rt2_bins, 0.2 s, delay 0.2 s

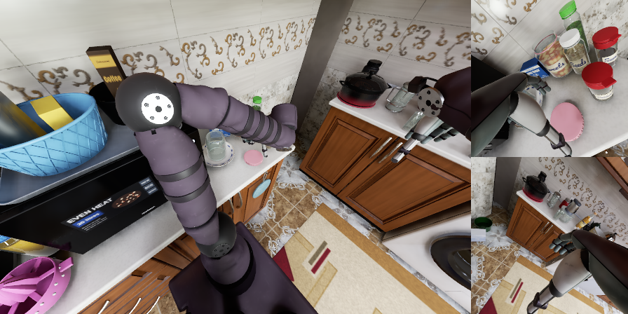R 562 22 297, 0 0 -100, 100 0 0, 114, tips 15 -24 137, 21 109 141, 4 109 141, -13 110 136, -28 111 118. L 414 412 82, 0 0 -100, -1 -100 0, 114, tips 15 24 137, 24 -108 141, 6 -108 140, -9 -32 71, -23 -31 63. Camera 22 88 595, 42 49 -76, 77 -64 1

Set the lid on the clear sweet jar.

0 128 128 128 128 128 128 0 128 128 128 128 128 128 128 128 128 128 128 128 128 128 128 127 126 114 128 128 128 10 128 133 126 128 128 127 128 128 127 128 128 129 128 128 129
